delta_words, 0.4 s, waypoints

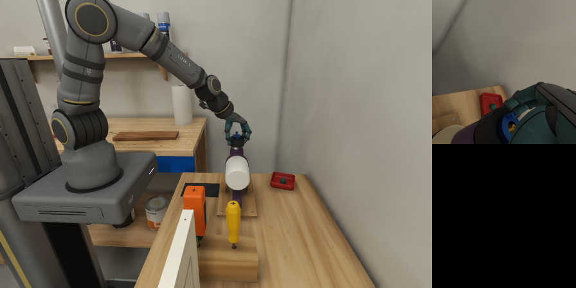R 65 277 694, 0 100 -2, 91 1 41, 43, tips 10 12 104, 19 66 105, 3 68 105. Base. Camera 486, -1 38 92, 100 2 0

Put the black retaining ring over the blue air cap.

R right 2 up 1 cw 52 tipright 1 close 14t503513498i498492499m500493499 B500500500
